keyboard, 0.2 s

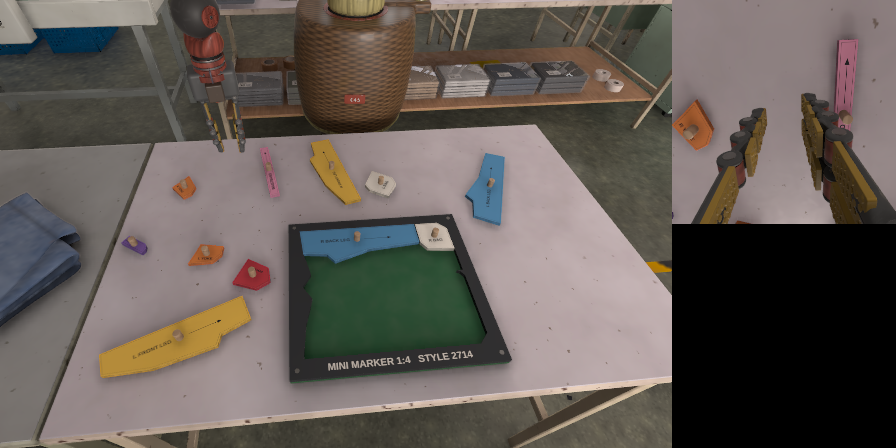R -248 512 700, 0 100 0, 97 0 26, 34. Base. Camera 1401, 1 76 65, 100 -1 0

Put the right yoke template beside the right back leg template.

> a1 B 29 -46 0.0
